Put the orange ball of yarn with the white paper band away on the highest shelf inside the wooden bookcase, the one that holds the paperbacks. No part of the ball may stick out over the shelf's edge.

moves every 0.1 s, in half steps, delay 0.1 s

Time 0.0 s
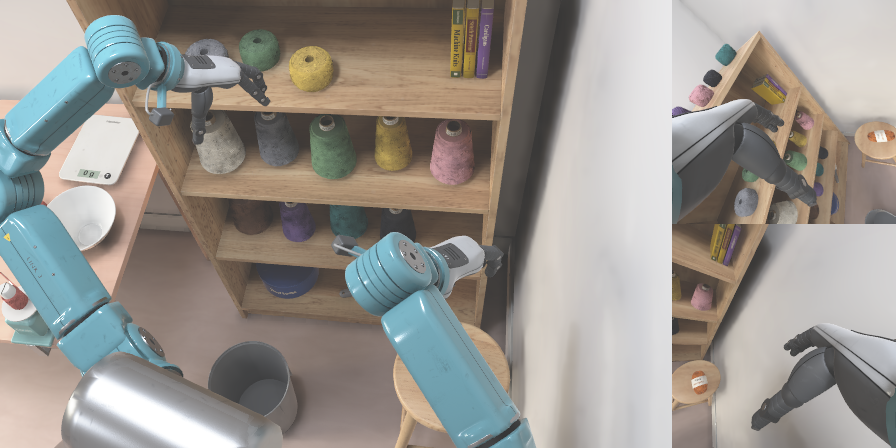C558 R514711353500600500580500560096t515488623i521606624m504606625e524686275 L437699424500600500420500441096t515512623i521394624m504394625e360688390

hold
R497496508502504498500 L506510499
R491490521503510494500e472476512 L518528499498502498500
R487486530506516491500e456466519 L528546501495506495500
R485484532508520487500 L536560502493508495500
R487484532508520487500 L542568501493508493500
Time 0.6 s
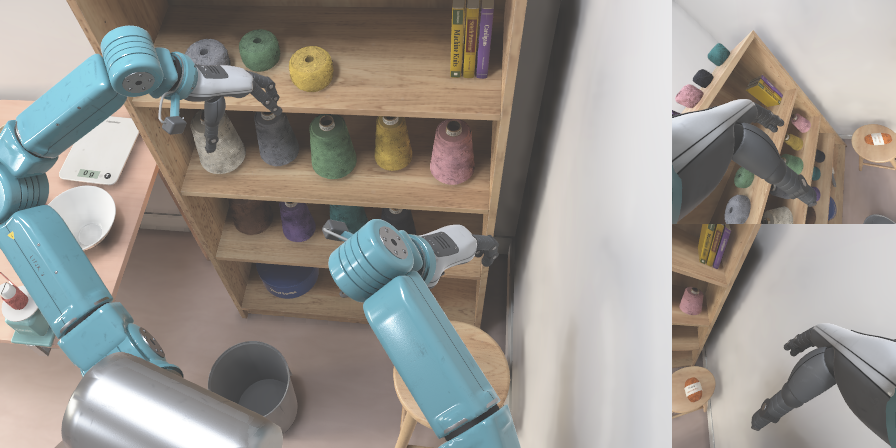C558 R512709358505600503585494552096t515488623i521606624m504606625e519682278 L442706424502600498418500443096t515512623i521394624m504394625e360690392

R489484531506518489500 L547570500493510493500
R490488523503514492500e462486522 L541564499493508493500
R494494511 L533552499495506495500
L520530499497504495500
L510512500
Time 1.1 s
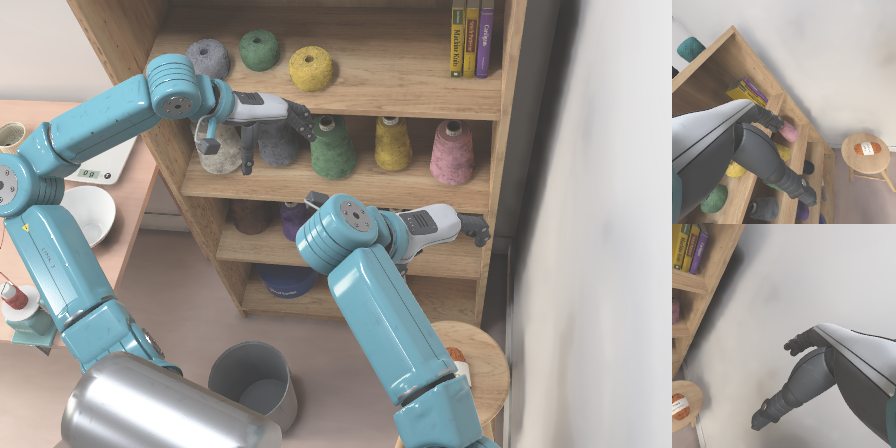C558 R510706364512599505590487542096t515488623i521606624m504606625e509678284 L452722424506599492414501448096t515512623i521394624m504394625e362697397

hold
hold
L498500500
R500504500 L500502500
R502510500e504508501 L502508500e502508500
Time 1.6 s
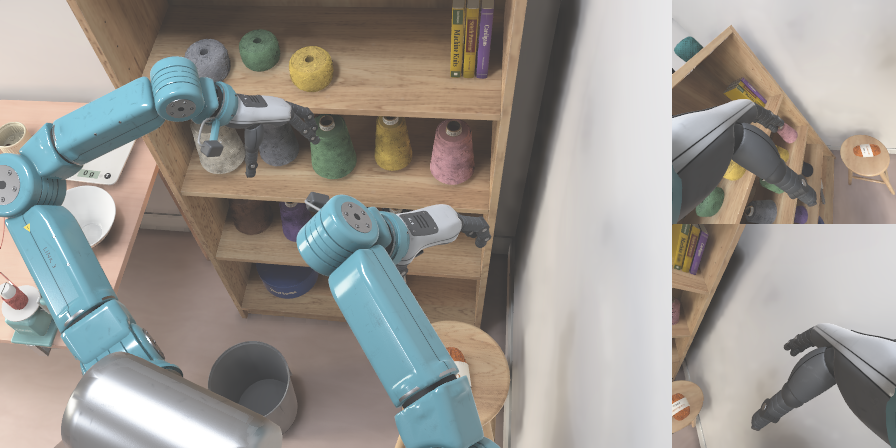C558 R510706363512599505590487542096t515488623i521606624m504606625e509678284 L453722424507599491414502449096t515512623i521394624m504394625e362698398

R502518500e504518501 L502518500e502518502
R502526502e506526501 L500528500e502530502
R502532502e508534503 L500534502e503538505
R500540500e510538504 L500540502e503544507
R500548500e512540502 L502548500500500502500e503550507
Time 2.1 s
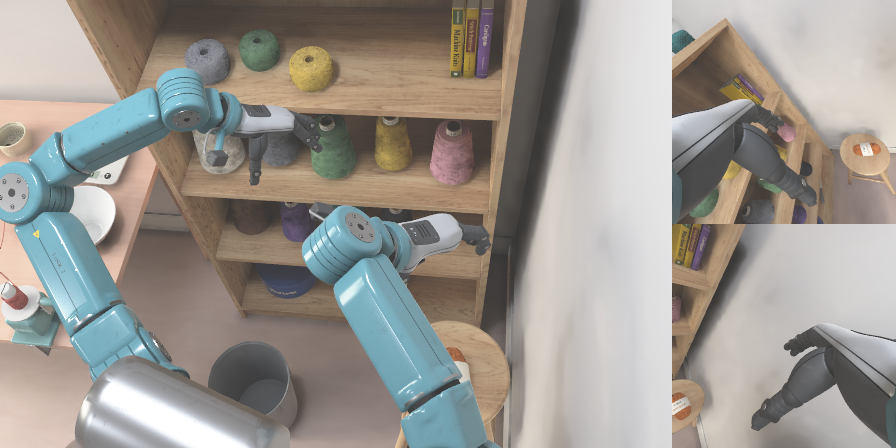C558 R511713364512599505590487542096t515488623i521606624m504606625e511684285 L453729424507599491414502449096t515512623i521394624m504394625e362704398

R502550500500500502500e512542504 L502548500e503554509
R502548500e512544504 L500546500e503554509
R500542500e509542506 L500542500e503552507
R500544500e509542506 L500544500e503554509
R500544500e511542506 L500544500e503556509
